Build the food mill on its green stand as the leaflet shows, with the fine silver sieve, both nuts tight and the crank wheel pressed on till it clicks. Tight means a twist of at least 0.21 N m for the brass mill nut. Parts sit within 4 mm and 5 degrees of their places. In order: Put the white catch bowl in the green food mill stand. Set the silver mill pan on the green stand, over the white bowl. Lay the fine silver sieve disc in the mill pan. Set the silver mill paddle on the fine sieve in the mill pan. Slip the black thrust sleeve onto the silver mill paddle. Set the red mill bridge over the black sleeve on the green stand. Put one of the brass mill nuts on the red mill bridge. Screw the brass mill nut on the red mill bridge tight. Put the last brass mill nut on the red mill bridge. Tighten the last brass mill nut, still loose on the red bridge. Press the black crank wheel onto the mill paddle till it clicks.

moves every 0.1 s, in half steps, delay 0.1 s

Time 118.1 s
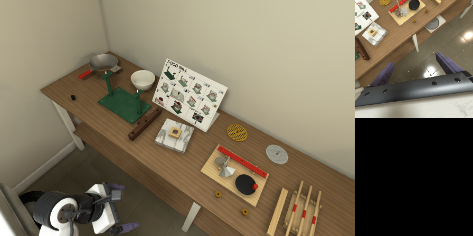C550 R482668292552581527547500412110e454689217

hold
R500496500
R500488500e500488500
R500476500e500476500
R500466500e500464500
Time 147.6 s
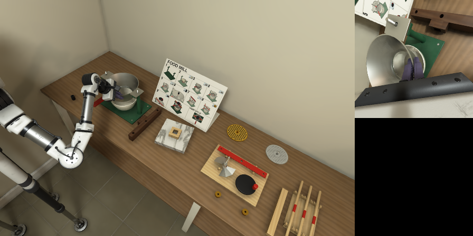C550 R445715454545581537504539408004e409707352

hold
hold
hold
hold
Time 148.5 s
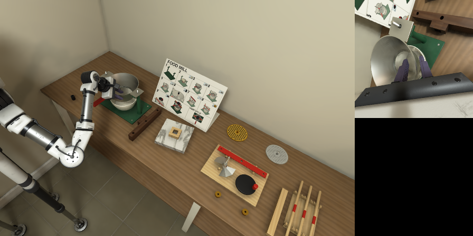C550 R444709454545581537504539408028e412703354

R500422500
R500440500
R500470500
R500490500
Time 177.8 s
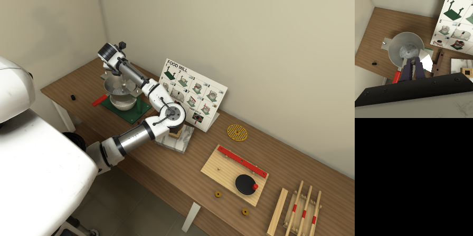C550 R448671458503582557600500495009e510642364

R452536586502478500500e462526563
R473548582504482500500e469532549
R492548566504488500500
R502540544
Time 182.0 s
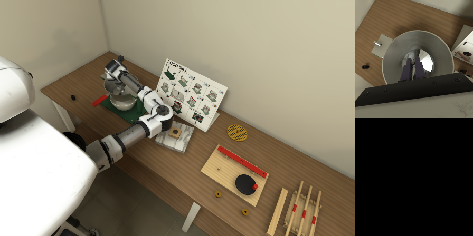C550 R441705478495582557600500508009e503661376

hold
hold
hold
hold
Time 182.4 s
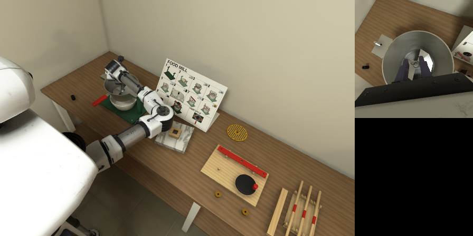C550 R441705478495581558600500508034e503662376

hold
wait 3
R500476498498500500500
R498448496498500500506
R484426480
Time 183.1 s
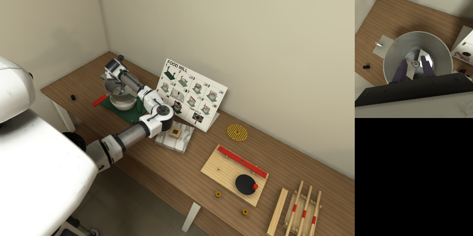C550 R441700477495582557600500508036e503659376

R463424463e498450500
R438436448
R420458447498502498500
R405494461500504500500
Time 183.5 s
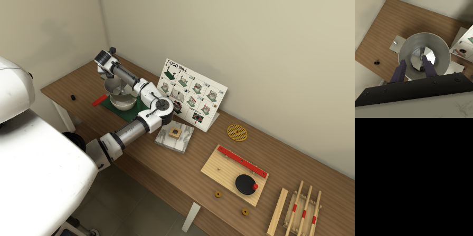C550 R433688469495582558600500508042e503652376

R399526483500504500500
R398550501500504500500
R403560511500504500500
R406566516500504500500
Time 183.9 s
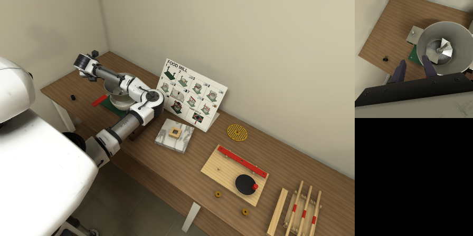C550 R412694466498582558600500504042e493651386

R410568520500504500500e423522553
R410570522500504500500
R411570524502504500500
R413570524502504500500
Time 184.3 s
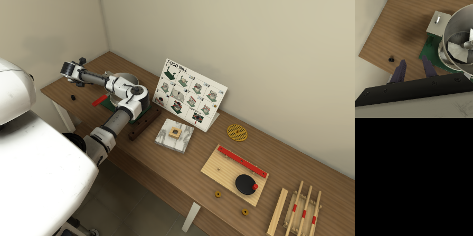C550 R391710471500582558600500501042e473659399

R413572524502504500500
R413572524502504500500
R413572524502504500500
R413570524500504500500
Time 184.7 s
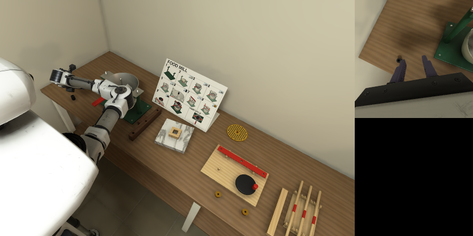C550 R373725476502581558600499498042e454667405

R418568523500504500500e403532511
R434556518
R453540514502502500500
R475520508
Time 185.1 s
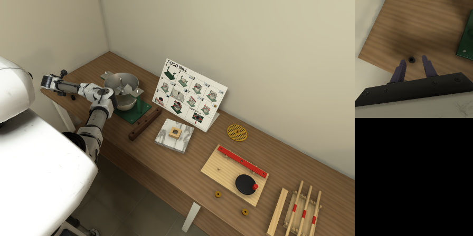C550 R359736480504581558600499495042e437673406

hold
R500500502
R500500500
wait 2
R502520504
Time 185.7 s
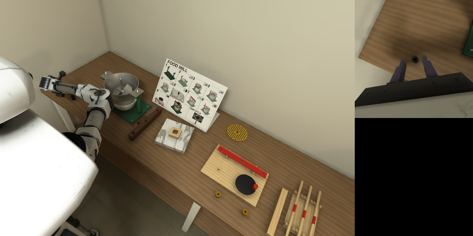C550 R358737480504581559600499495042e436674406

R501540508500500502500
R501552510
R501546512
R501542510
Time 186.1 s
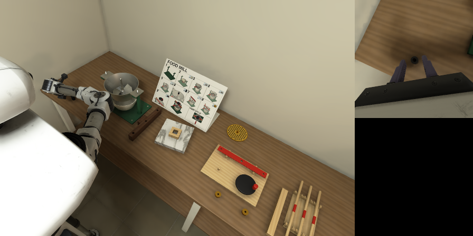C550 R358745482503581558600500495042e434679405

R501536510
R499522506
hold
hold
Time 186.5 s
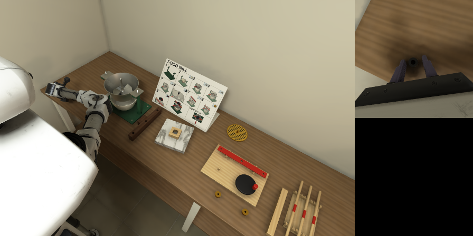C550 R358751483503581558600500495042e432681405

R502498500502500500460
R502500500502500500460
R500500500500500500460
hold
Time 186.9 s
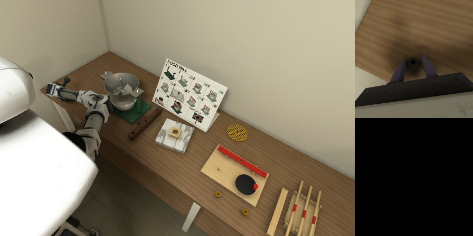C550 R359751483503581559600500495042e433681405

R500500500500500500460
hold
R500500500
hold
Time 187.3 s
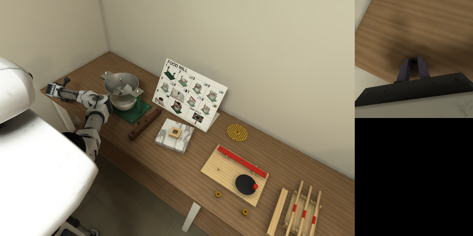C550 R358751483503581559600500495021e433681405

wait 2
R500476500
R502452500e511470507
R510428499e521456510
R522420496
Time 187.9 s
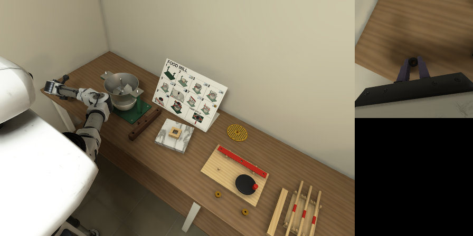C550 R359743483503580559600500495021e435676406

R539410493
R551408491
R559404491
R563408490498502500500
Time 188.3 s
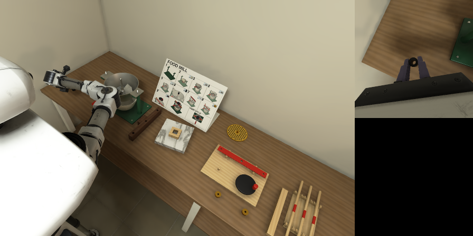C550 R367726482503581559600500495021e444670407

R571414488e571450488
R579422489
R589432488500502498500
R596442485
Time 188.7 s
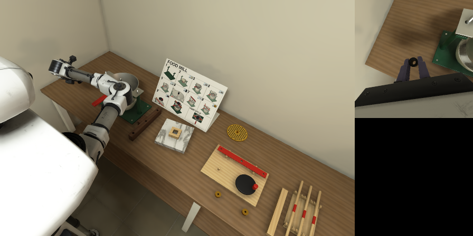C550 R382709480503581559600500495021e458660404

R600452483
R604458483500502500500e584474459
R606466483
R608472484498502500500
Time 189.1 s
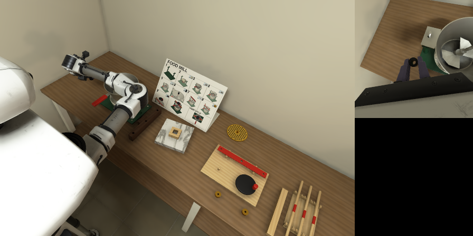C550 R405698476504580559600500493021e480654395

R610478484498502500500
R610482484
R608484482500502500500
R602484483e562490439
